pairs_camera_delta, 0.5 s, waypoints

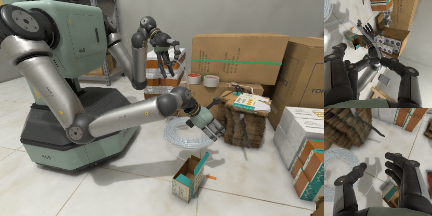R 220 93 674, 67 56 48, 24 44 -86, 43, tips 0 -37 145, 23 25 147, 0 25 147, -23 25 147. L 57 -192 668, 52 79 -32, 37 -54 -76, 0, tips 0 13 130, 23 -78 145, 0 -2 132, -23 -78 145. Camera 603, -3 -89 -46

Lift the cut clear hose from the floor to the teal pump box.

R: position x=-6 y=+47 z=+38 rotation rx=-2.4 ry=+1.4 rz=+15.7 grip=-12 thumb thumb_x=+0 thumb_y=+9 thumb_z=+0 index index_x=+0 index_y=-2 index_z=+0 middle middle_x=+0 middle_y=-3 middle_z=+0 ring ring_x=+0 ring_y=-2 ring_z=+0 | L: position x=+0 y=+0 z=+0 thumb thumb_x=+0 thumb_y=-7 thumb_z=-4 index index_x=+0 index_y=+0 index_z=+0 middle middle_x=+0 middle_y=+12 middle_z=-8 ring ring_x=+0 ring_y=+0 ring_z=+0
